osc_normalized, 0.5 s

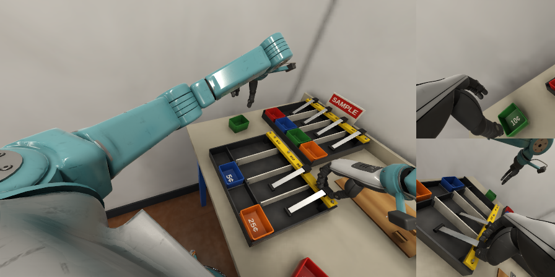R 488 -103 81, -1 0 -100, 57 82 -1, 14, tips 15 31 124, 22 60 126, 3 61 125. L 650 252 152, 0 0 -100, -44 -90 0, 71, tips 15 -4 124, 21 -90 125, 4 -90 125. Base. Camera 139 47 487, 56 40 -72, 58 -81 0

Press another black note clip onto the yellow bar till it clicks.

[-0.003, -0.001, -0.115, 0.000, 0.000, 0.000, 1.00, 0.000, 0.000, 0.000, 0.000, 0.000, 0.000, 0.000, 0.000, 0.000, 0.000, 0.000, 0.000, 0.000, 0.000, 0.000, -0.48, 0.000, 0.000, 0.000, 0.000, 0.000, 0.000, 0.000, 0.000, 0.000, 0.000, 0.000, 0.000]
